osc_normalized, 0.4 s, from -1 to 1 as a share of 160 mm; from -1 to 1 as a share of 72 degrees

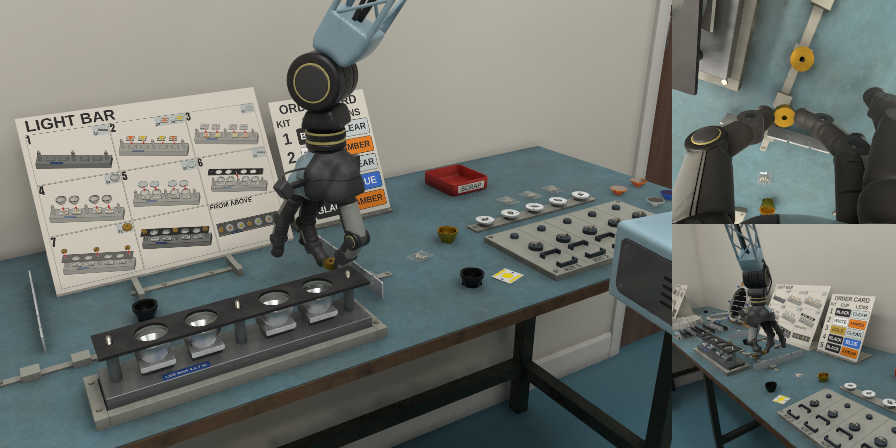R 599 387 860, -1 1 -100, 90 44 -1, 19, tips 0 -22 175, 30 95 176, 0 21 178, -30 95 176. Base. Camera -289 663 1308, 88 -28 -39, -32 -95 -4

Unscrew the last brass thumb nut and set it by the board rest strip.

[-0.005, 0.004, -0.166, -0.003, -0.003, -0.002, 0.94, 0.000, 0.000, 0.000, 0.000, 0.000, 0.000, 0.000, 0.000, 0.000, 0.000, 0.000, 0.000, 0.000, 0.000, 0.000]
